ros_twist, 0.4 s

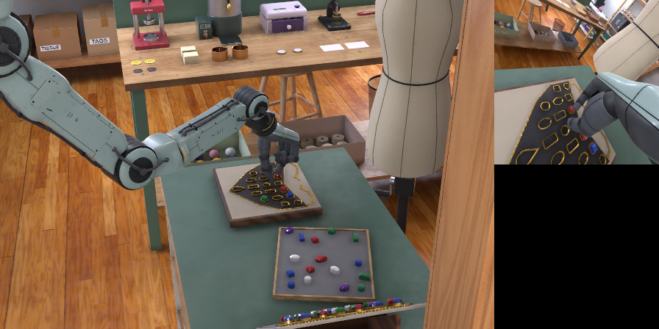R 717 236 58, -6 -3 -100, 91 41 -7, 9, tips 19 35 149, 21 74 148, 8 53 89, -13 48 80. Camera 53 -1232 993, 32 81 -49, 92 -39 -3

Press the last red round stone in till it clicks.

twist: {linear: {x: 0.000, y: -0.001, z: 0.062}, angular: {x: 0.00, y: 0.00, z: 0.00}}
gripper: {position: 0.000}
thumb: {thumb_x: 0.005, thumb_y: 0.060, thumb_z: -0.018}
index: {index_x: 0.012, index_y: -0.062, index_z: -0.019}
middle: {middle_x: 0.000, middle_y: 0.000, middle_z: -0.008}
ring: {ring_x: 0.000, ring_y: 0.000, ring_z: -0.009}
